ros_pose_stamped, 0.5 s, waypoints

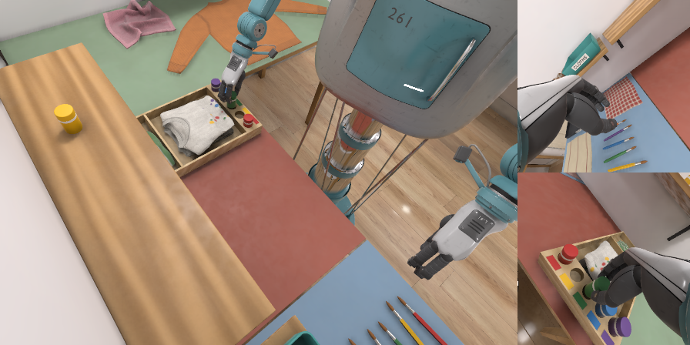R 111 -409 91, 2 1 -100, 100 -1 2, 25, tips 15 27 124, 21 66 125, 4 66 125. L 402 216 334, 8 -1 -100, -98 17 -8, 28, tips 15 -25 124, 21 -68 125, 4 -69 125. Base. Camera 740 12 866, -48 -21 -85, -55 83 11
right_pose: {position: {x: 0.1106, y: -0.4087, z: 0.0911}, orientation: {x: 0.710, y: 0.704, z: 0.009, w: 0.003}}
right_gripper: {position: 0.0249}
right_thumb: {thumb_x: 0.0150, thumb_y: 0.0265, thumb_z: 0.1242}
right_index: {index_x: 0.0207, index_y: 0.0665, index_z: 0.1252}
right_middle: {middle_x: 0.0039, middle_y: 0.0664, middle_z: 0.1250}
left_pose: {position: {x: 0.4022, y: 0.2158, z: 0.3337}, orientation: {x: -0.642, y: 0.765, z: -0.031, w: 0.029}}
left_gripper: {position: 0.0282}
left_thumb: {thumb_x: 0.0154, thumb_y: -0.0253, thumb_z: 0.1243}
left_index: {index_x: 0.0211, index_y: -0.0684, index_z: 0.1254}
left_middle: {middle_x: 0.0040, middle_y: -0.0687, middle_z: 0.1251}
base: {forward: 0.0000, left: 0.0000, turn_left: 0.000}

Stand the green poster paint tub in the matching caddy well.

right_pose: {position: {x: 0.1105, y: -0.4088, z: 0.0795}, orientation: {x: 0.715, y: 0.699, z: 0.007, w: 0.006}}
right_gripper: {position: 0.0102}
right_thumb: {thumb_x: 0.0160, thumb_y: 0.0417, thumb_z: 0.1196}
right_index: {index_x: 0.0202, index_y: 0.0559, index_z: 0.1224}
right_middle: {middle_x: 0.0042, middle_y: 0.0609, middle_z: 0.1233}
left_gripper: {position: 0.0280}
left_thumb: {thumb_x: 0.0153, thumb_y: -0.0255, thumb_z: 0.1243}
left_middle: {middle_x: 0.0040, middle_y: -0.0694, middle_z: 0.1249}
base: {forward: 0.0000, left: -0.0002, turn_left: 0.000}
